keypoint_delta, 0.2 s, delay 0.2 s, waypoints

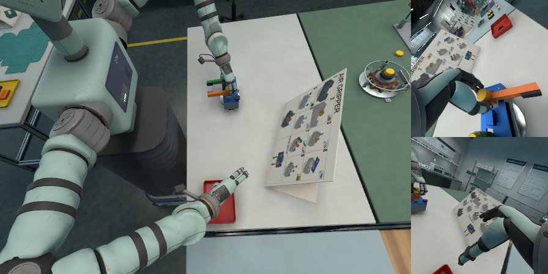R -2 628 177, 12 85 51, 87 -34 36, 81, tips 13 -10 103, 18 89 104, 3 90 105. L 15 729 612, 0 100 0, -51 0 86, 33, tips 13 -17 104, 18 -62 105, 3 -62 105. Base. Camera 1714, -10 88 46, 99 12 0

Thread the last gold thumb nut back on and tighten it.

R500500500 L500500499507500490494500511t500493500i500507500m500508500 B500500500
